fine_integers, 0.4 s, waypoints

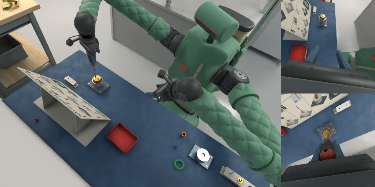R 632 -341 228, 1 0 -100, -5 -100 0, 32. L 548 30 270, 0 -67 -75, -100 0 0, 58. Base. Camera 936 283 900, -43 -36 -82, -73 68 8
63200,-34124,22775,-31371,729,-109,3237,54773,3043,27005,18007,-17949,6852,5752,0,0,0

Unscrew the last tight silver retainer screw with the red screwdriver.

63475,-34156,23181,-31426,1045,66,0,54804,3011,26989,18001,-17944,6861,5752,1,0,3
